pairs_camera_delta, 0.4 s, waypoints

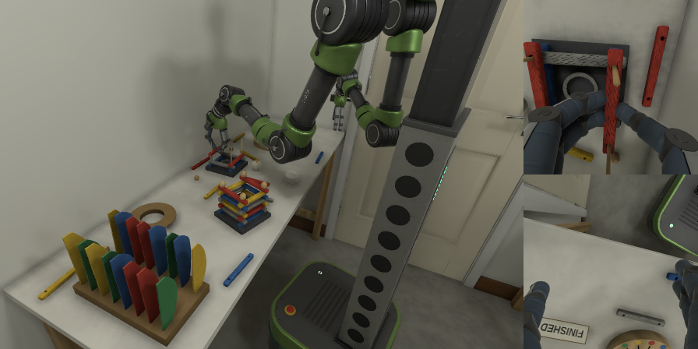R 364 -257 1447, -5 87 50, -10 49 -86, 126, tips 0 -75 145, 12 75 147, -12 74 147. L -183 -112 1219, -5 87 50, -90 -26 36, 8, tips 0 13 144, 12 -12 146, -12 -11 146. Base. Camera 1381, 5 -87 -50

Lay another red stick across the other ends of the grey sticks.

R: position x=+0 y=+0 z=+0 grip=-1 thumb thumb_x=+0 thumb_y=+0 thumb_z=+0 index index_x=+0 index_y=+0 index_z=+0 middle middle_x=+0 middle_y=-1 middle_z=+0 | L: position x=-2 y=+22 z=+13 rotation rx=+0.1 ry=-0.1 rz=+0.2 grip=-8 thumb thumb_x=+0 thumb_y=-19 thumb_z=-9 index index_x=+0 index_y=+15 index_z=-7 middle middle_x=+0 middle_y=+15 middle_z=-7 | base forward=+0 left=+0 turn_left=+0.0
